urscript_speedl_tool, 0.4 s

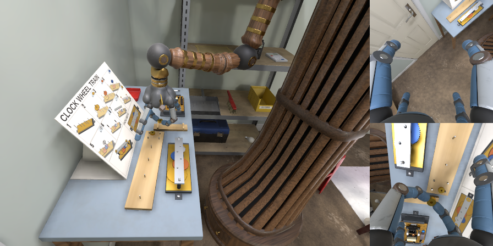R -76 494 631, 0 100 0, -82 0 57, 18, tips 0 -19 162, 131 0 169, 0 19 162, -132 0 168. L 317 -7 -9, -51 86 -2, -8 -2 100, 195, tips 0 110 179, 110 0 179, 0 -110 179, -110 0 179. Camera 575, 4 61 79, 100 -6 0

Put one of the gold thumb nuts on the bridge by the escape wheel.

speedl(in_tool([0.008, -0.057, -0.038, 0.01, 0.00, -0.67]), a=5) # right
rq_move(250) # right
set_thumb([0.000, 0.000, 0.000]) # right
set_index([-0.025, 0.000, 0.014]) # right
set_middle([0.000, 0.000, 0.000]) # right
set_ring([0.027, 0.000, 0.016]) # right
speedl(in_tool([0.000, 0.000, 0.000, 0.00, 0.00, 0.00]), a=5) # left
rq_move(0) # left
set_thumb([0.000, 0.000, 0.000]) # left
set_index([0.000, 0.000, 0.000]) # left
set_middle([0.000, 0.000, 0.000]) # left
set_ring([0.000, 0.000, 0.000]) # left
